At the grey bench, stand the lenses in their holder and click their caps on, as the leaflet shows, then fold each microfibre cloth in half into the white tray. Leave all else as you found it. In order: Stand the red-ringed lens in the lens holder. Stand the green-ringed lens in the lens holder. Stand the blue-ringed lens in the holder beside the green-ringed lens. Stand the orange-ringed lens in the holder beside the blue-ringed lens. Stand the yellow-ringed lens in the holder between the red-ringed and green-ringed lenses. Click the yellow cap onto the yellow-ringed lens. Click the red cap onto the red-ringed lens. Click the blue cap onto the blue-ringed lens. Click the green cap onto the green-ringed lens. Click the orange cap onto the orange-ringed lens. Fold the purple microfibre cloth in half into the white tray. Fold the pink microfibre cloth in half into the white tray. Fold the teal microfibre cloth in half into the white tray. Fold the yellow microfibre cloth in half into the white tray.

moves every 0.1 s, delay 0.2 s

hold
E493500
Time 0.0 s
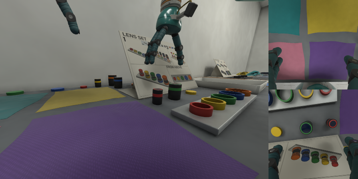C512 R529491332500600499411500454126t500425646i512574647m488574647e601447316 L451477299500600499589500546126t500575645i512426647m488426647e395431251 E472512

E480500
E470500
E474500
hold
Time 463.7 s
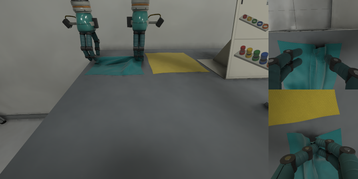C540 R505539350500600498490498400000t500502644i512513645m488514646e555476296 L455542354500600500505500600046t500532645i512470647m488469646e413478292 E500540

L501506500
L500505501
L500505501
hold
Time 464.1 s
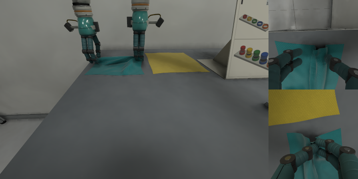C540 R505539350500600498490498400000t500502644i512513645m488514646e555476296 L455545354500600500505500600046t500532645i512470647m488469646e414479292 E500540

L500501500
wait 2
Rt500508495i500495498m500492497 L500499500t500495500i500505500m500508500
Rt500493500i500502500m500500499 Lm500510500
R500500499t500479501i500510501m500508500 L500498500t500495500i500505500m500505500
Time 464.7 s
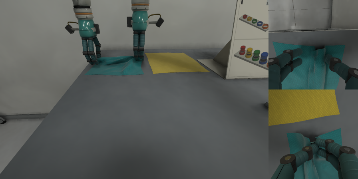C540 R505539350500600498490498400000t500502644i512513645m488514646e555476296 L455546354500600500505500600046t500532645i512470647m488469646e414480292 E500540

R500500499500499500500t500473502i500513501m500512501 L500497500t500495500i500505500m500505500
Rt500477502 L500497500t500495500i500505500
R500500500501499500500i500506501 L500498500t500498500i500502500m500502500
L500498500t500493498i500506498m500506499
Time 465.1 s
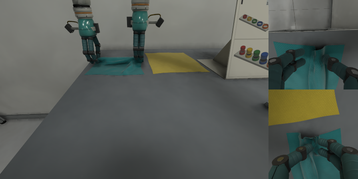C540 R505539350500600498491498400017t500485645i512520646m488520646e555476296 L455545354500600500505500600033t500526645i512475647m488477646e414479292 E500540

R500500499500499500500 L500498500t500498500i500502500m500501500
R500500499 L500498500t500494499i500505499m500504499
L500498500t500502501i500499501m500498501
R500500500500499500500 L500498500
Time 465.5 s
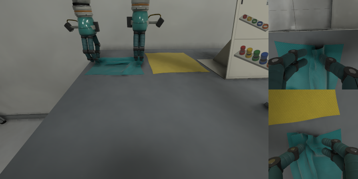C540 R505539350500600499492499400036t500473646i512526647m488525646e556476296 L455544354500600500505500600023t500520644i512480646m488481646e414479292 E500540

L500498500
R500500499 L500498500
R500500499501499500500 L500498499
L500498499
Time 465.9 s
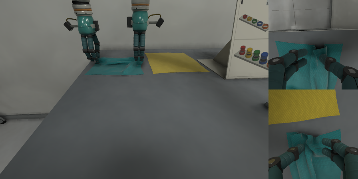C540 R505539350500600499493499400036t500473646i512526647m488526646e556476296 L455543354500600500505500600025t500522645i512480647m488480647e414478292 E500540

R500501500
R499501500500499500500e500497501 L500499499
hold
R500500499 L500499499
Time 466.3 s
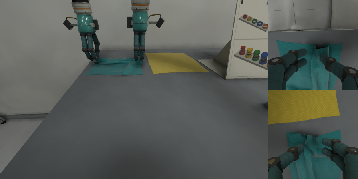C540 R505539350500600500494500400036t500473646i512526647m488526646e557476296 L455542354500600500505500600026t500522645i512480647m488479647e414478292 E500540

R500501499 L501499499
R500503500
R499503500 L501501499
R499503500
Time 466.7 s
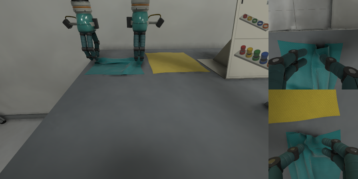C540 R504536351500600500497500400036t500473646i512526647m488526646e558472299 L455538354500600500503500600026t500522645i512480647m488479647e414475291 E500540

R499503500 L500500499
L500500499
hold
hold
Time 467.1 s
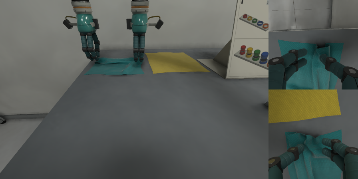C540 R504537351500600500497500400036t500473646i512526647m488526646e557473299 L455539354500600500503500600026t500522645i512480647m488479647e414475291 E500540

R499500503 L501501501
R499500507 L501502502
R499500509 L501502503
R499500509 L500503502
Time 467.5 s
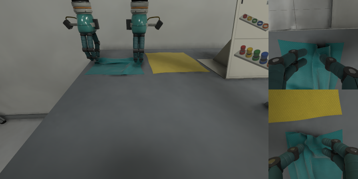C540 R504537352500600500497500400036t500473646i512526647m488526646e557473299 L456539354500600500503500600026t500522645i512479647m488479647e414475291 E500540

R499500508 L500504501
R499501507 L500504500
R499503504 L500504500
R500505502 L500504500
